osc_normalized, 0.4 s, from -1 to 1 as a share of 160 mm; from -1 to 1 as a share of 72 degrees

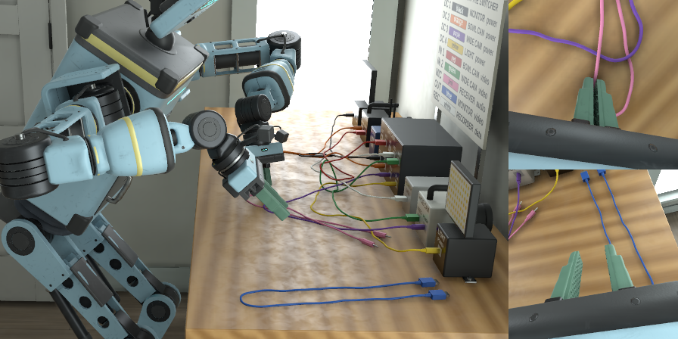R 483 -414 153, 69 14 -71, 19 -98 0, 30. L 398 13 15, 23 -28 -93, -76 -65 1, 3. Base. Camera 618 -1709 679, -14 93 -33, 99 16 4

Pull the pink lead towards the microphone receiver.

[0.000, 0.000, 0.000, 0.000, 0.000, 0.000, 0.45, -0.083, 0.342, 0.027, -0.076, -0.046, -0.263, 1.00, 0.000, 0.000, 0.000]
